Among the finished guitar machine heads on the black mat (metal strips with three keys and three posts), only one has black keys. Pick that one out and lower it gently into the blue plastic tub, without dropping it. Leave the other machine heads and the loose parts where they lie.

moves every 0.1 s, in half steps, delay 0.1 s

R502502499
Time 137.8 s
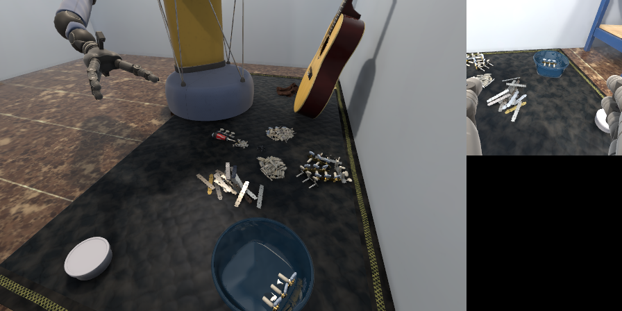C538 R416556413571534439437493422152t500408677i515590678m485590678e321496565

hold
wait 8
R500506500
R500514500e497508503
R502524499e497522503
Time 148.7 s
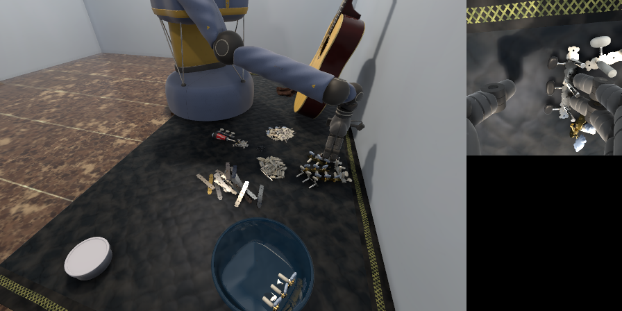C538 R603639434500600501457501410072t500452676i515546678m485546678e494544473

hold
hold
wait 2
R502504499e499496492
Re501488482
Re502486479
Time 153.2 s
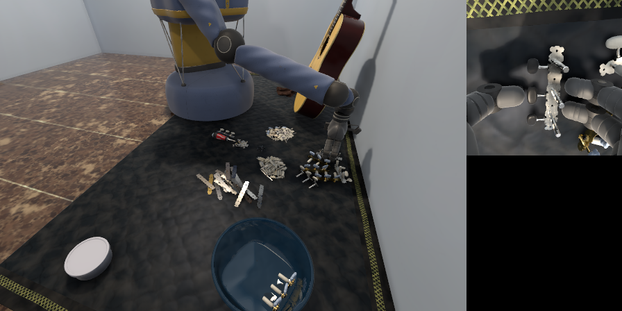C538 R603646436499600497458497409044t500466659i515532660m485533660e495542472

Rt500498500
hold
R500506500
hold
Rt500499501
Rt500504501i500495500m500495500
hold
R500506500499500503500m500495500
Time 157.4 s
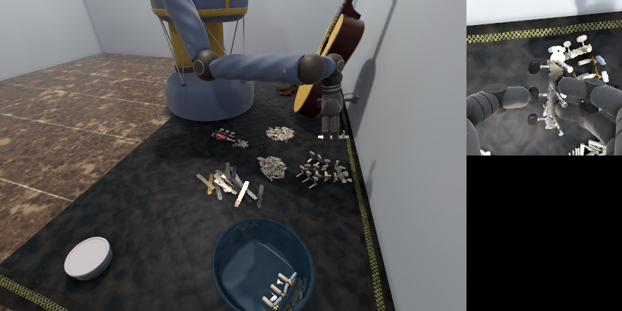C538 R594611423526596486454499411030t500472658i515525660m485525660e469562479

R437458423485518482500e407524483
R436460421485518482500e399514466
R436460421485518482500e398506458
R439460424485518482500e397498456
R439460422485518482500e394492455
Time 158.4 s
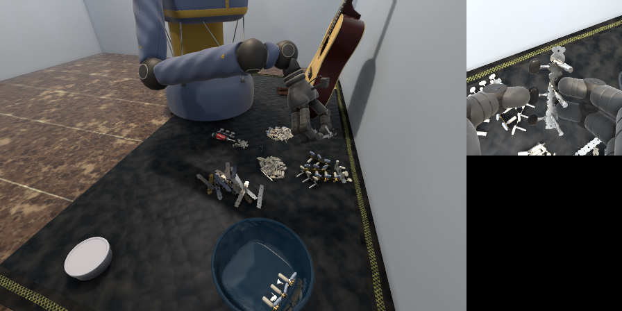C538 R562587382544576452428499431030t500472658i515525660m485525660e419563460

R438470421504528500500e517516523
R439476422509530505500
R439478418510530507500
R438482416510532507500
R438486416510532507500
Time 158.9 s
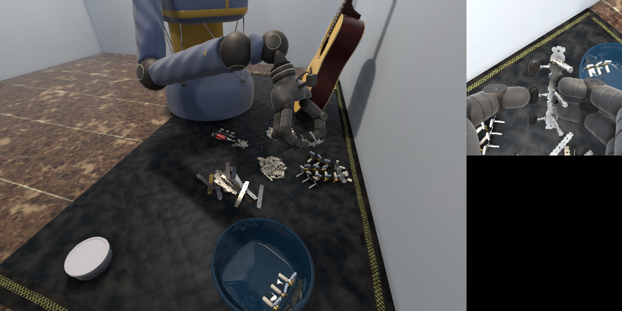C538 R545578360533577446414502450030t500472658i515525660m485525660e421564461

R436492417510528508500
R436496417512524508500e536478473
R435502415515516509500e543476474
R436508417515506509500e549478478
R446514428516500506500e547478479
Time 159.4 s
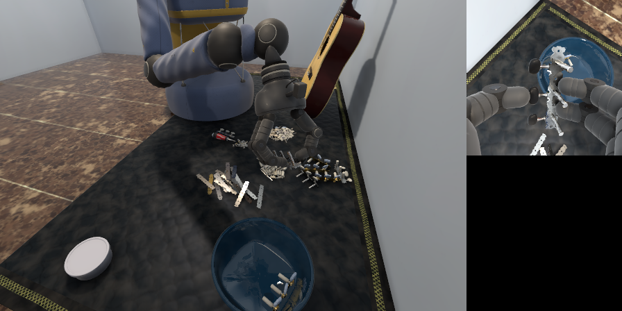C538 R527575337517584448404501470030t500472658i515525660m485525660e431559455

R450516433513500505500
R459516444511500506500
R466514454509500505500
R473512464508502503500
R478508470505502502500
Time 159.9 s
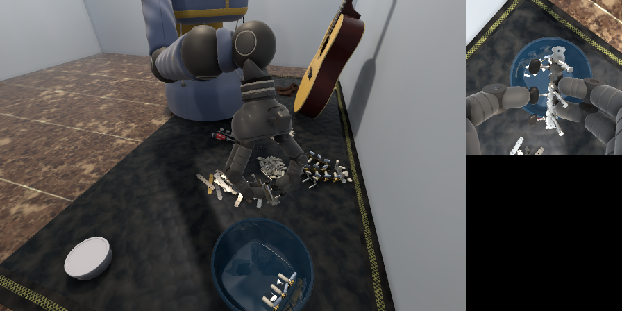C538 R515578320513590459405500470030t500472658i515525660m485525660e440552447

R489506485
hold
hold
hold
hold
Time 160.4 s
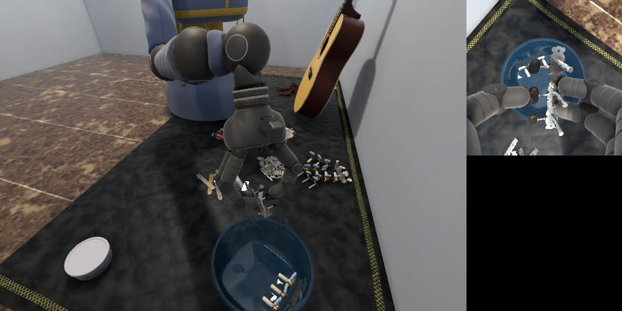C538 R511579316512591461404500471030t500472658i515525660m485525660e440549445

hold
hold
R501504497
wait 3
R500506500
R500518500e504514500
R500534500e504532500
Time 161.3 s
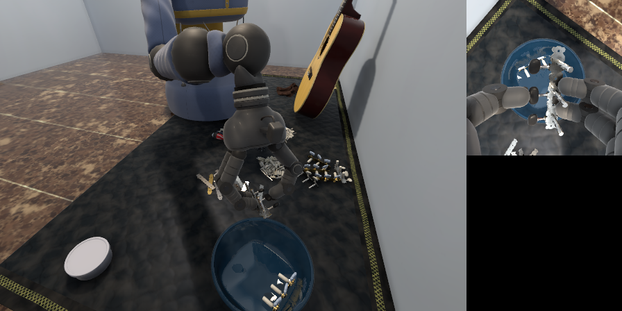C538 R511579316512591461404500471030t500472658i515525660m485525660e440549445

R502550499e503544501
R502556499e501546502
R502554499e502546504
R500548500e503546503
R503544501e505544502
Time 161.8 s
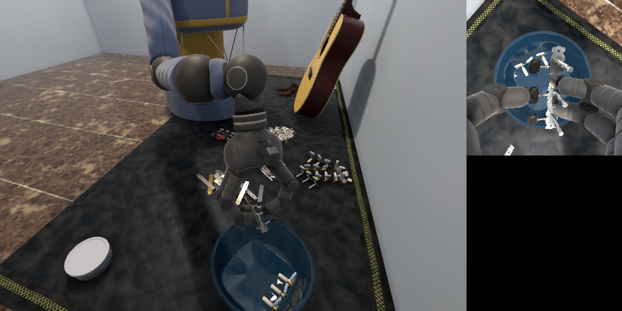C538 R511591316512591461404500471030t500472658i515525660m485525660e439560444

R502544499e505544502
R502546499e505544502
R500542500e505542502
R500532500e510540502
R500516500e510524502
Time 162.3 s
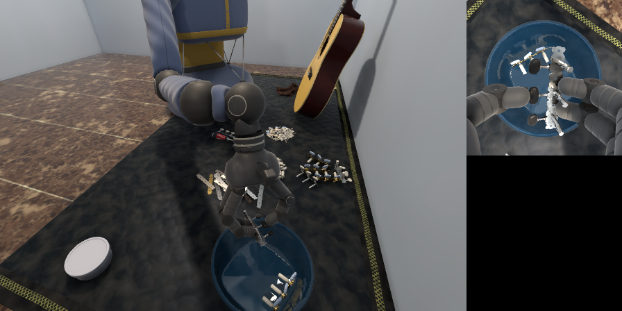C538 R511603316512591461404500471030t500472658i515525660m485525660e439571444

hold
R502502499501500502500
hold
R500506500
R500506500
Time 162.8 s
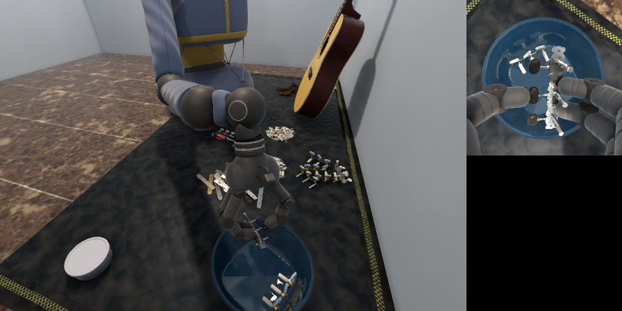C538 R511604316512591461404500471030t500472658i515525660m485525660e440574444

R501518497507500501500
R502534495513500501500
R503552492521500504500
R501566488527498506500
R507578490530498508500
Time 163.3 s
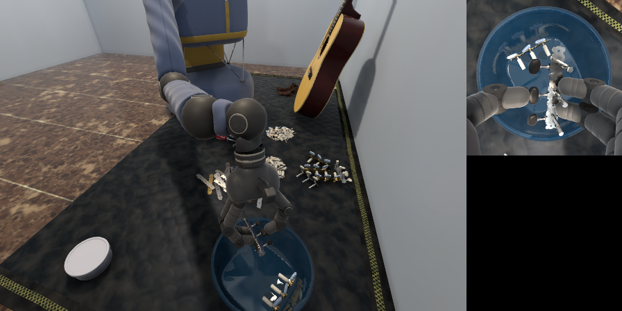C538 R511610315511595470404502471030t500472658i515525660m485525660e445570442

R506586493532500512500
R505584496530500513500
R501576497526500510500
R499568498517500508500
R500560500
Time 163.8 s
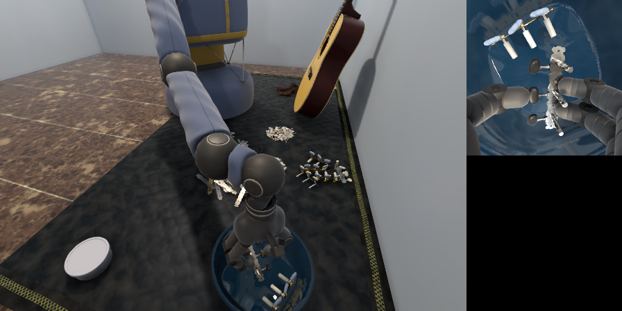C538 R512632314502600498404501471030t500472658i515525660m485525660e454550427

R501548502
R502536499
R501520497
hold
hold
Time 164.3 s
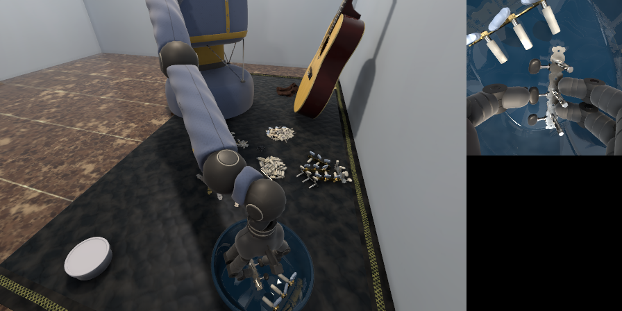C538 R512642314500600500404500471030t500472658i515525660m485525660e457543423

hold
R500508500
R500512500
R500512500
R500512500
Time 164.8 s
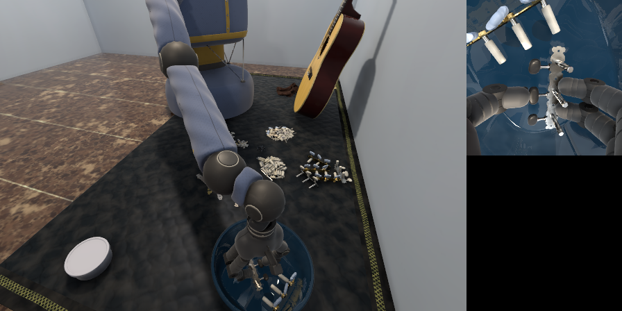C538 R512643314500600500404500471030t500472658i515525660m485525660e456544423

R500514500
R500514500
R500504500
hold
hold
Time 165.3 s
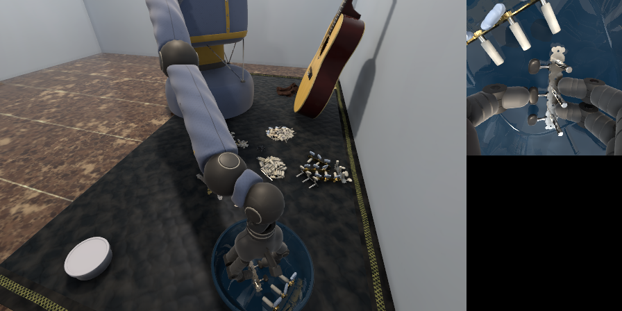C538 R512644314500600500404500471030t500472658i515525660m485524660e457543423

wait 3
R502504499
Rt500501500i500499500m500499500
Rt500497500i500504500m500504500
Rt500494500i500508500m500508500
Rt500493500i500509500m500509500
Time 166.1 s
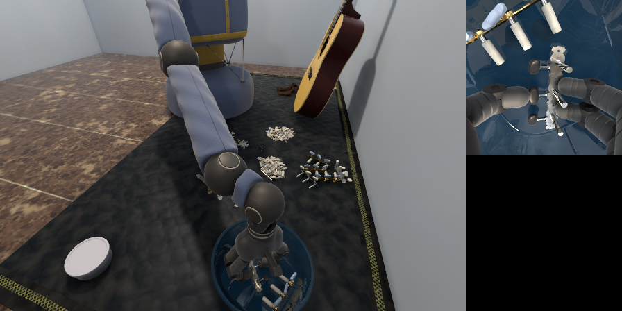C538 R512644314500600500404500471031t500471658i515525660m485525660e457543423

hold
R500502500i500503500
R500490500m500501500
R500474500
R500456500497500499500t500501500
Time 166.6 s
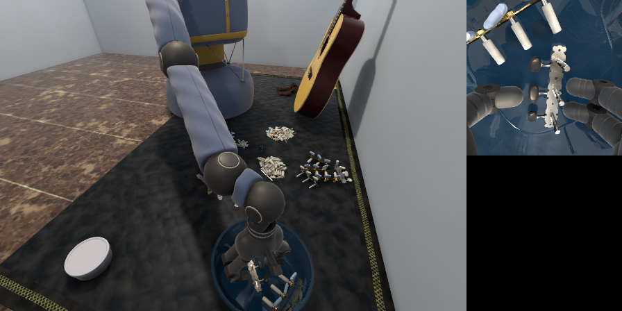C538 R512643314500600500404500471047t500464658i515534660m485534660e456544423

R500438500495500498500
R500428500486500493500e477560537
R498424501475500489500e470576551
R493426508471500489500
R491426515470500487500
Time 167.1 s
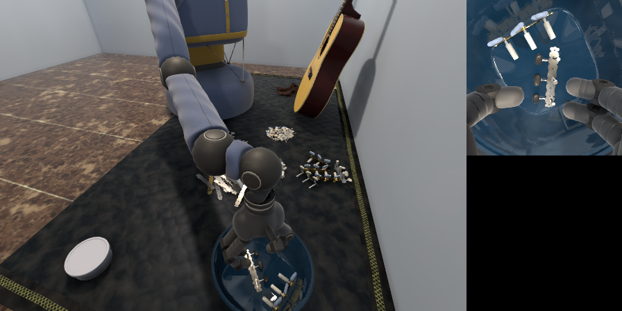C538 R512626314505599489404501471046t500465658i515534660m485534660e451558432

R489434525470500487500
R484440533471502489500
R482448539473500488500
R484454538475500489500
R487462534479500492500
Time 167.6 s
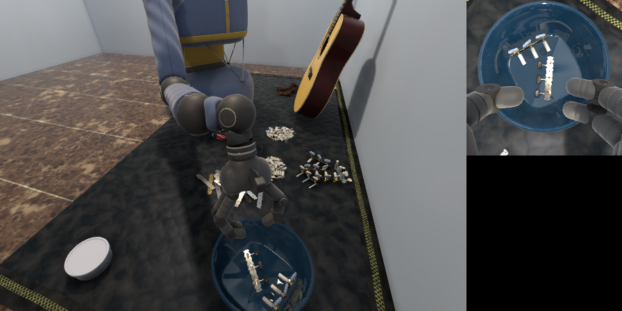C538 R509607321516591462405504470046t500465658i515534660m485534660e440579451

R491468528481500493500e456532538
R490476522484500494500e460524529
R494482516489500494500e473518523
R499492512494500496500
R499498503
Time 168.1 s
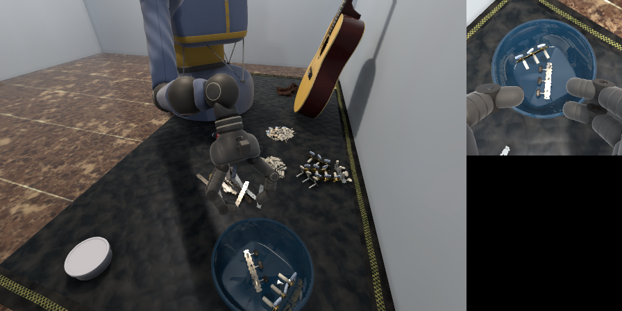C538 R506598328522583448405506470046t500465658i515534660m485534660e428587460

hold
hold
hold
hold
hold
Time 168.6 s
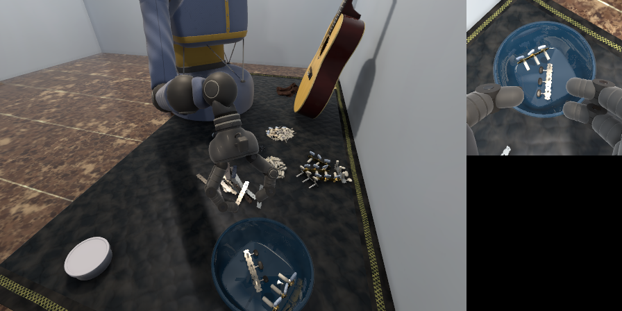C538 R505597328522582447405506469046t500465658i515534660m485534660e427588460

hold
hold
hold
hold
hold
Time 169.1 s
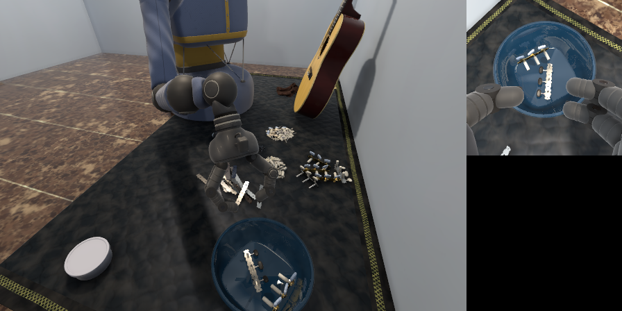C538 R505597328522582447405506469046t500465658i515534660m485534660e428588460

done
